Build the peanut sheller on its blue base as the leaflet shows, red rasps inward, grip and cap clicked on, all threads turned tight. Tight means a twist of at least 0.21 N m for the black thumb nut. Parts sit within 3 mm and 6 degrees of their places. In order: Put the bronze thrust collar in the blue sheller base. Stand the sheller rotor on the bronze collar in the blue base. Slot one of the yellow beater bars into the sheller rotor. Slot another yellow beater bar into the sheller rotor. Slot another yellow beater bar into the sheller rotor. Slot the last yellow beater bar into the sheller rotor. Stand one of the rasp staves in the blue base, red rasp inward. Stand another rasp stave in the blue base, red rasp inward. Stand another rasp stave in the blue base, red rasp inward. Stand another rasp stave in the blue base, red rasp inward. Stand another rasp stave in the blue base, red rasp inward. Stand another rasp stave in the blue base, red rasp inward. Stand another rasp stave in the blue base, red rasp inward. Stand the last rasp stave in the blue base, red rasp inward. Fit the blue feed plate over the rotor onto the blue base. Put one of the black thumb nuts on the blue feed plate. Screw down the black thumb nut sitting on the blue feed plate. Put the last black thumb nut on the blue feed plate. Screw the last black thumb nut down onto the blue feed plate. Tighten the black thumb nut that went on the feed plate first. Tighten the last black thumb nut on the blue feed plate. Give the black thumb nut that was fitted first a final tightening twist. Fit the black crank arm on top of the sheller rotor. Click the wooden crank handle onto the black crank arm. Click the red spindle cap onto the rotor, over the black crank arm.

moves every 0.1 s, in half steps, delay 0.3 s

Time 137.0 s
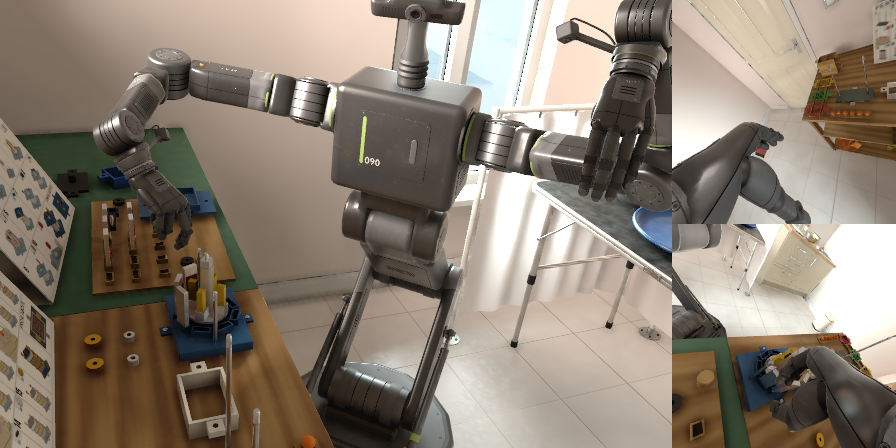C528 R427664532498600499592501460025t516528624i523563625m506572626r490540559l478540554e412607614 L596584459500600500540500592096t515512623i521394624m504394625r487393622l472396602e644600502

R395518569502438499500m500499500r500500502e500498458
R405530564503446501500
R435538545503462501500r500499501
R464540525503478501500r500499501
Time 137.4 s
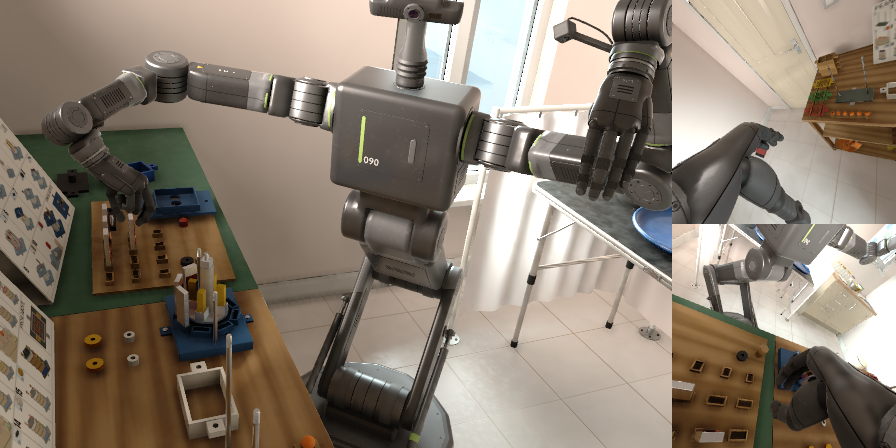C528 R404663547500600498600500503023t515528624i523565626m506566626r490541564l479539559e412608610 L595584459500600500540500591096t515512623i521394624m504394625r487393622l472396602e644600502

R487530511
R497516505
R501506502
hold
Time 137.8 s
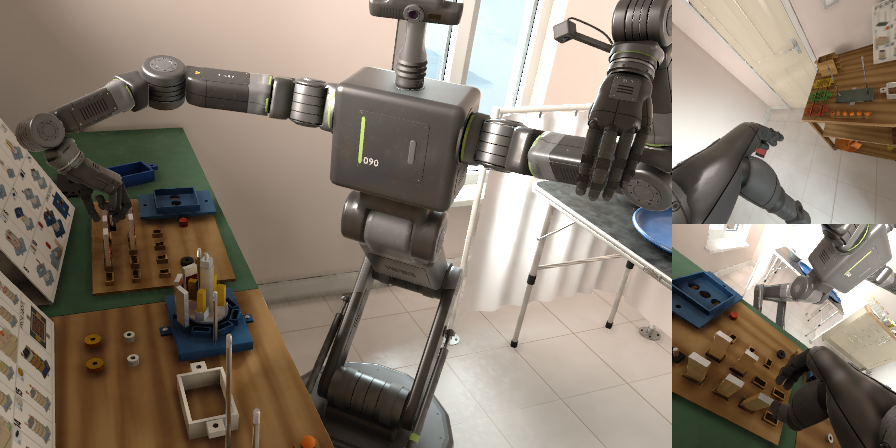C528 R390670556501600499595500531022t515528624i523565626m506565626r490541565l479539559e412610604 L595584459500600500540500591096t515512623i521394624m504394625r487393622l472396602e644600502

hold
hold
R500516500
R500534500500498500500
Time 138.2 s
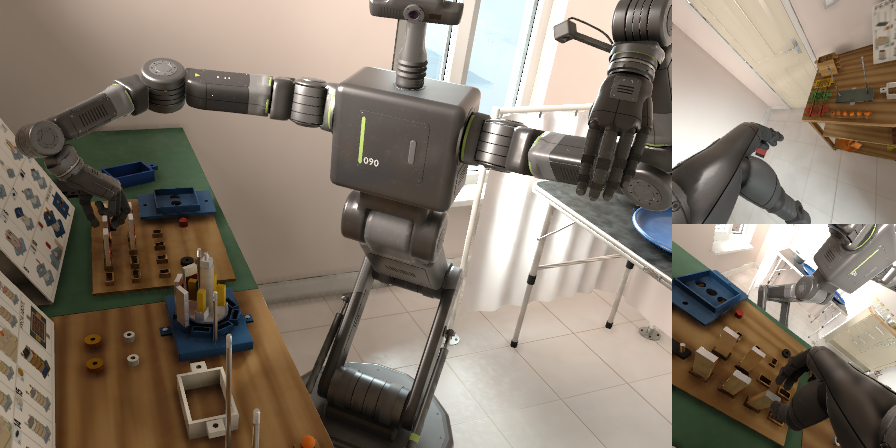C528 R389673556500600500595500532022t515528624i523565626m506565626r490540566l479539559e412610603 L595584459500600500540500591096t515512623i521394624m504394625r487393622l472396602e644600502

R502536499
R502526499
hold
R501502502
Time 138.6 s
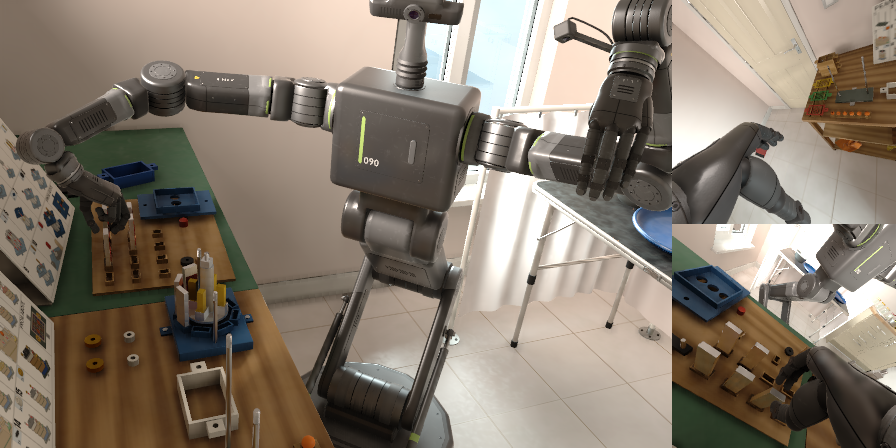C528 R389677556500600500595500532022t515528624i523565626m506565626r490540566l479539559e412612602 L595584459500600500540500591096t515512623i521394624m504394625r487393622l472396602e644600502

hold
Rt500505500i500495500m500495500
hold
Rt500505500i500494500m500494500
Rt500504500i500494500m500494500
